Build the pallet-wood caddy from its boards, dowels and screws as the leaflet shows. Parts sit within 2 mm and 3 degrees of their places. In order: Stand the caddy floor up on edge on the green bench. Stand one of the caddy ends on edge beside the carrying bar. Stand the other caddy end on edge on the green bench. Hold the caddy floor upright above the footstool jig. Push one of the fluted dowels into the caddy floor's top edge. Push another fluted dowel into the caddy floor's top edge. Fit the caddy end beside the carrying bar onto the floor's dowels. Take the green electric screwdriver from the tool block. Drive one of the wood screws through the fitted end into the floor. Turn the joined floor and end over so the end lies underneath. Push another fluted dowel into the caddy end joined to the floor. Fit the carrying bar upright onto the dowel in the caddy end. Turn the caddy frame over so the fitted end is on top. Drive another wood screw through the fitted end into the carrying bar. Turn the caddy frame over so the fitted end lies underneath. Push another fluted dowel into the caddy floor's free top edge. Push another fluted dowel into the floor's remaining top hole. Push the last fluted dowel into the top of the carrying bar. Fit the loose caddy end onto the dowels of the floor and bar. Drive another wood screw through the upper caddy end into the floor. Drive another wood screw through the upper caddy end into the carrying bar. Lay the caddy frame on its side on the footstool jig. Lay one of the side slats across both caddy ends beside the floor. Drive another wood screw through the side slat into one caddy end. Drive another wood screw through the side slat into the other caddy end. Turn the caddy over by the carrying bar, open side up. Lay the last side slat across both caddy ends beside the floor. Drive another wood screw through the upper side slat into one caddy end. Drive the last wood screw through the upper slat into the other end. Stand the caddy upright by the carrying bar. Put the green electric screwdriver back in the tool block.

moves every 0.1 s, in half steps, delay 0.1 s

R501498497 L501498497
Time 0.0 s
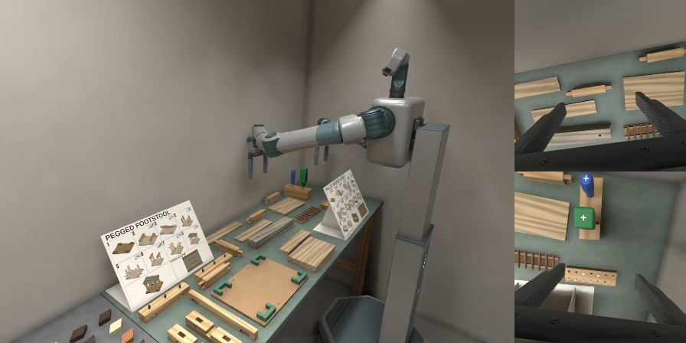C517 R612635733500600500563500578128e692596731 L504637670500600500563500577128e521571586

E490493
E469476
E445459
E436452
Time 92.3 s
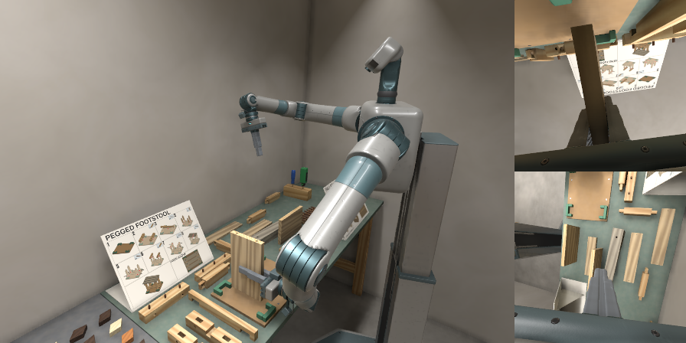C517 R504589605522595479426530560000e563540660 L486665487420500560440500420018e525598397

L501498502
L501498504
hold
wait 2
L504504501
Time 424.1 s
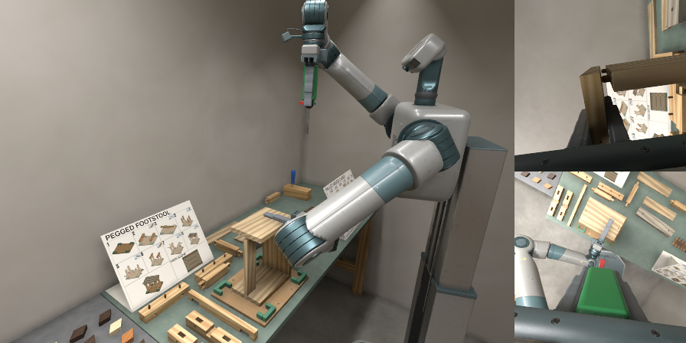C517 R541518497499600500531501595042e570473574 L508630517421500562500600500018e526591410

L503508501
hold
L503506503
hold
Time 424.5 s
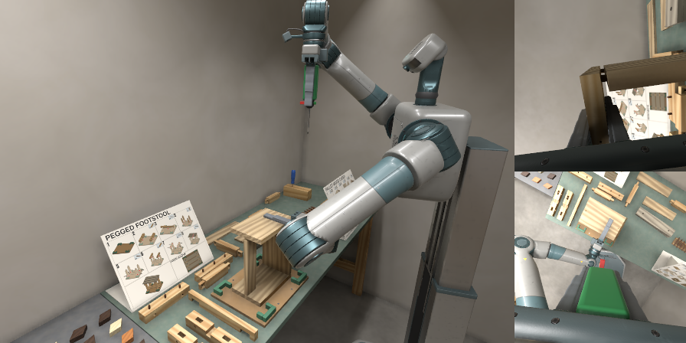C517 R541518497499600500531501595042e569473574 L508631517421499561500600500018e526592410

hold
L503508503
L503512503
L503518503497502499500e498502507
L503526503e500504506
L503532503e502508508
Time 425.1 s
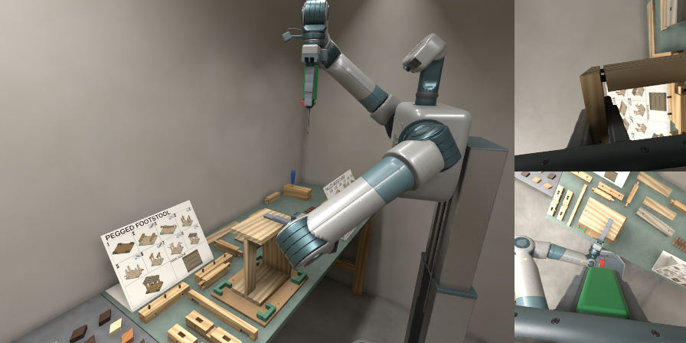C517 R541518497499600500531501595042e569473574 L508631517421499561500600500018e526592410

L503538503497502497500e504510507
L503542503
L503546503
L503546503
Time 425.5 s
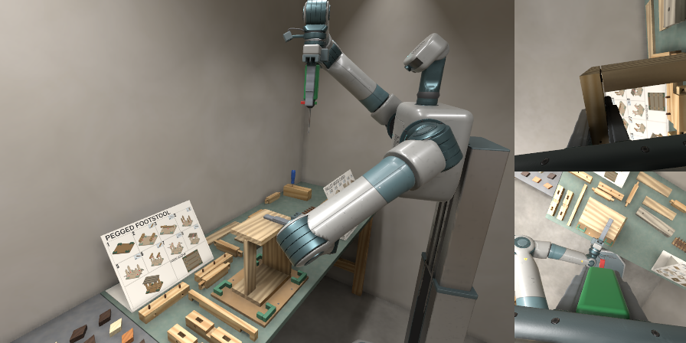C517 R542518497499600500531501595042e569473574 L508632517421500561500600500018e526592411

hold
hold
hold
hold
L503538503
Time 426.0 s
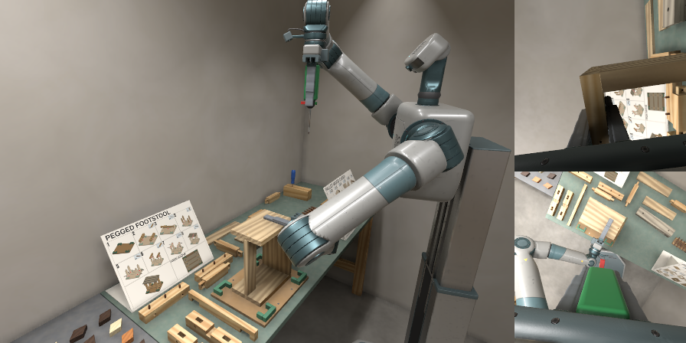C517 R542518497499600500531501595042e569473574 L508633517421500561500600500018e526592411

L503532503
L503520503497502499500
L505510503
L503502503498502501500
L503498503500502500526
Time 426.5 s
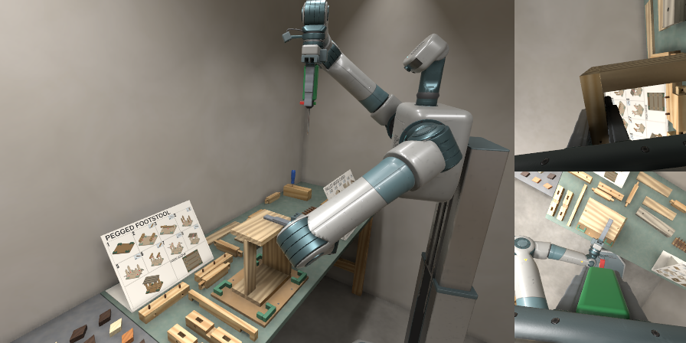C517 R541518497499600500531501595042e569473574 L508633517421500561500600500018e526593410

hold
hold
hold
L506498500
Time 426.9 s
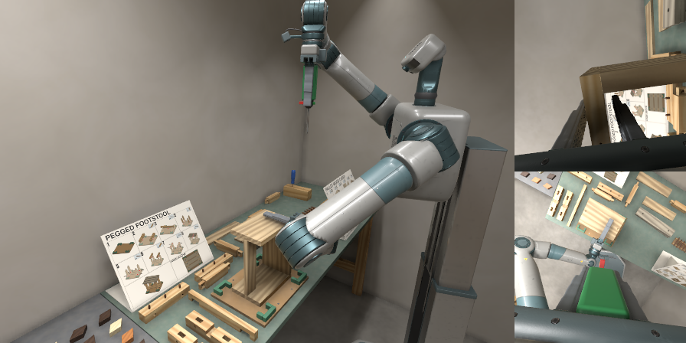C517 R541518497499600500531501595042e570473574 L508633518421500562500600500044e526593410

L510498497
L516498491e501500497
L535500477e507504487
L553500460e519512473
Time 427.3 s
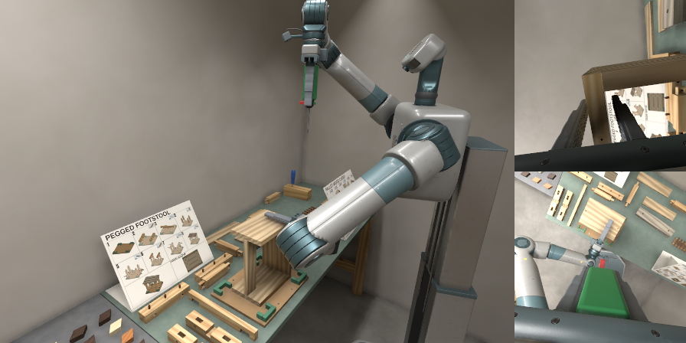C517 R541518497499600500531501595042e570473574 L509632517422500562500600500044e527593410

L571498446e541530445
L583498438
L587500435499500503500
L582502441497500505500e560536437
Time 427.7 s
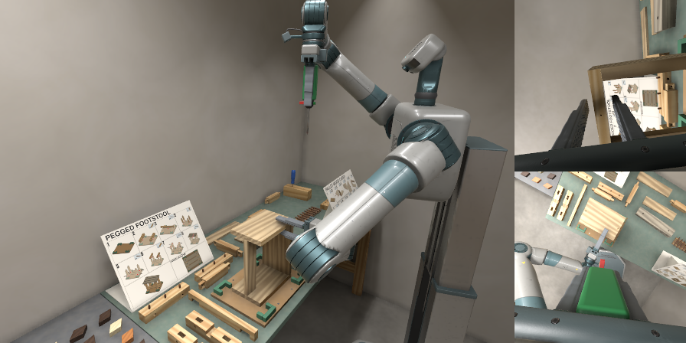C517 R541518497499600500531501595042e570473574 L521633507422501562500600500044e532596402

L570510455490498509500e555536453
L556516472481498514500
L541522489474498519500
L531526499469498522500e522528504
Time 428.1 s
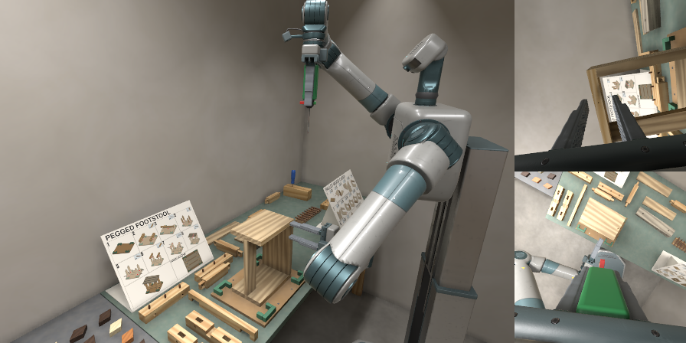C517 R541518497499600500531501595042e570473574 L533634499421500561495600493044e541602394

L524528503466498525500e528532502
L522526504464498526500
L522522504466498525500
L522520504466498525500
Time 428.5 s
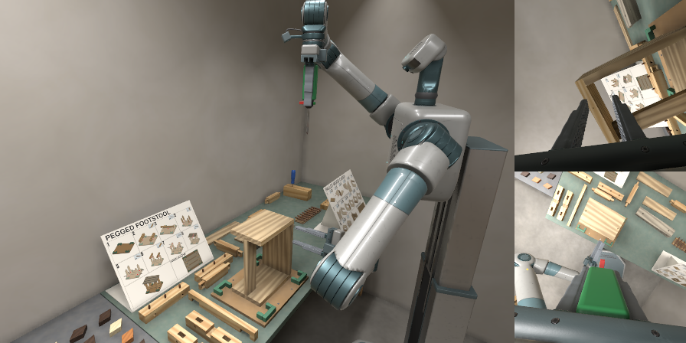C517 R541518497499600500531501595042e569473574 L537639500420501560481594472044e546608394

L518516505467500527500
L516514505467500527500e511516507
L514512506467500527500e518518498
L514510506469500527500e519516500
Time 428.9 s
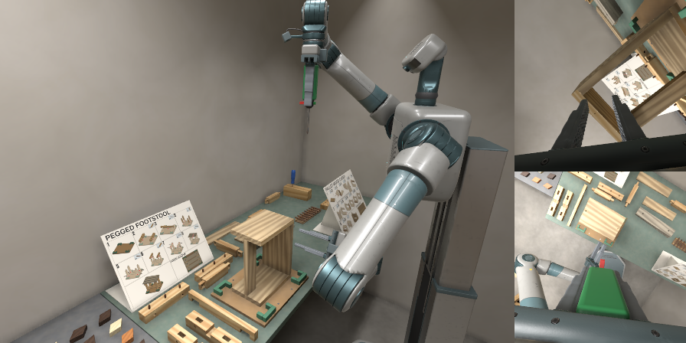C517 R541518497499600500531501595042e569473574 L540643500420501559465581452044e549612396

L514508506469500527500e510512505
L513508508469500527500e502508512
L511512509467502527500e498506515
L511514509467502527500e497506516
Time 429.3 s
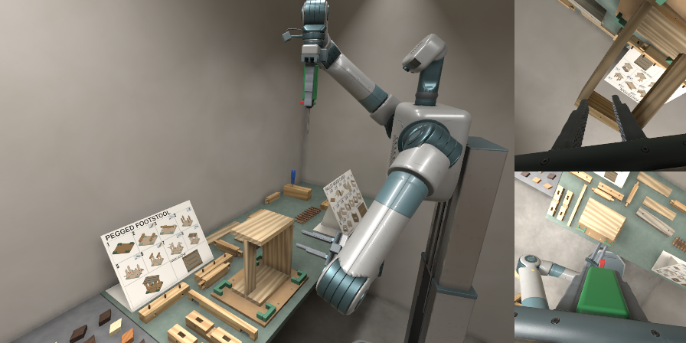C517 R541518497499600500531501595042e569473574 L541645501420499560453563438044e550614397

L511518509467502527500e497508518
L509522510467500527500e500510519
L510530512467500527500
L512536511467502527500e514516510
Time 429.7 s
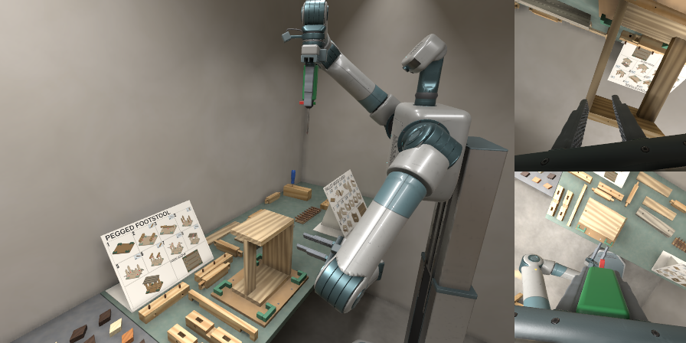C517 R541518497499600500531501595042e569473574 L542648503420498560445544429044e550615400

L514544512466502525500e524522503
L512550511465502523500e525522505
L511556513465500523500e517522515
L507558517467502523500e510520524
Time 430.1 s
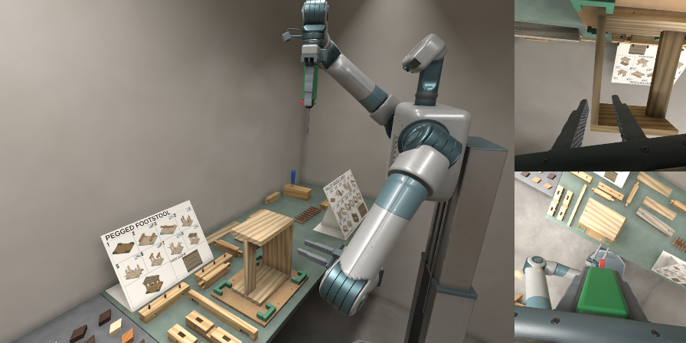C517 R541518497499600500531501595042e569473574 L544657505421499561439516422044e554620402

L495548525472502517500e501514529
L484536528481500512500e493508530
L475518529489500506500
L478508524
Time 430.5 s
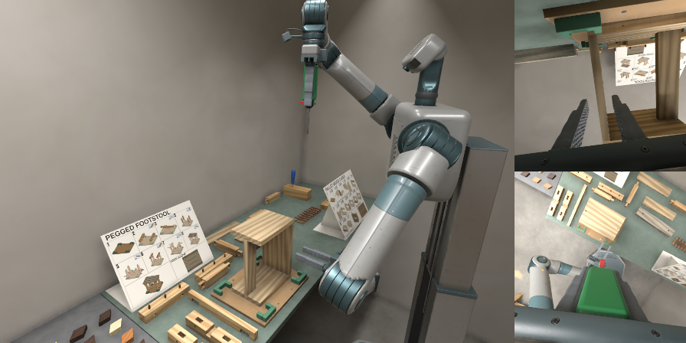C517 R541518497499600500531501595042e569473574 L543664508421499562438501421044e554622406

L486500515
hold
L501498502
hold
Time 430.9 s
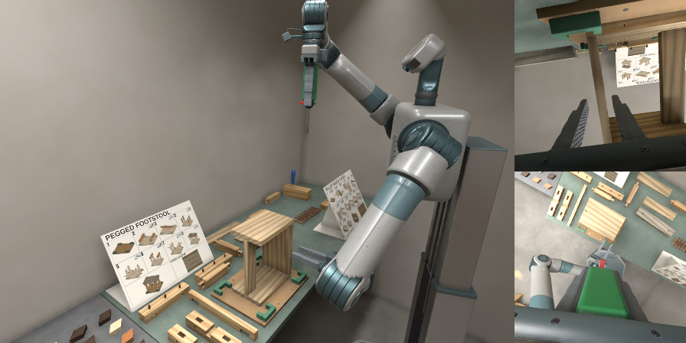C517 R541518497499600500531501595042e569473574 L540665511422500562438500422044e553622408

hold
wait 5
L494498506
L482498516
L465498530
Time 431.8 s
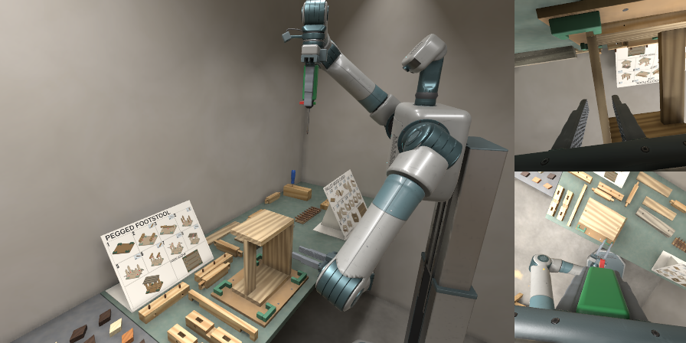C517 R541518497499600500531501595042e569473574 L539665511422500562438500422044e552621409

L452498540
L442500550e472490538
L435498552498498501500e470488543
L438498551e471488543
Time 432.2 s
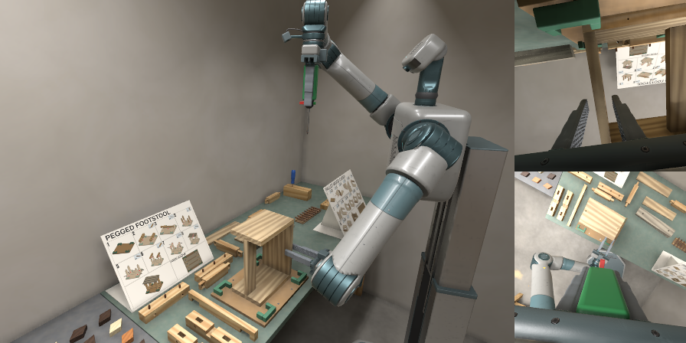C517 R541518497499600500531501595042e569473574 L530665518421500562438500421044e548620414

L444498547500498500500e476490537
L455498537e480492531
L465496530
L479498519
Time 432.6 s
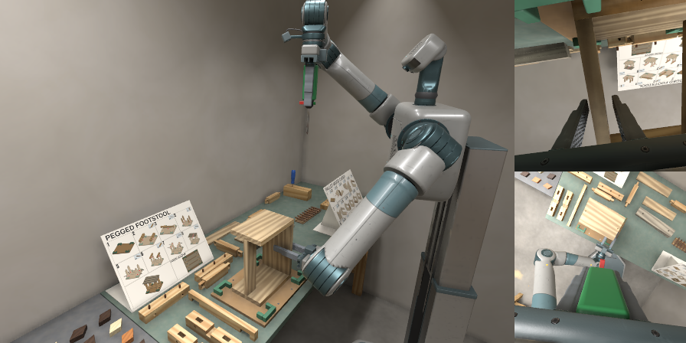C517 R541518497499600500531501595042e569473574 L520665525421500561439500421044e545619420

L489500512
hold
hold
hold
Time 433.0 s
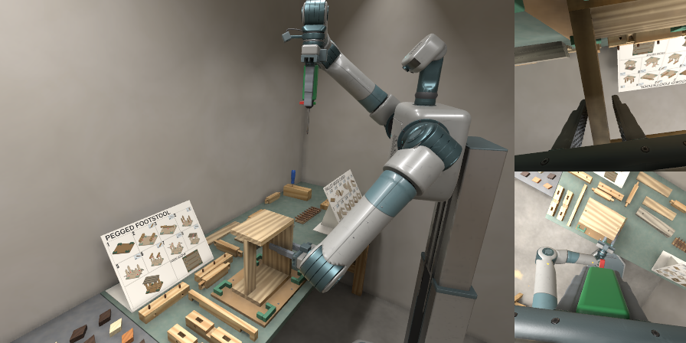C517 R541518497499600500531501595042e569473574 L518665527421500561439500421044e544619421

L503496501500500500460
L503496501500500500460
L503498501500500500460
hold
hold
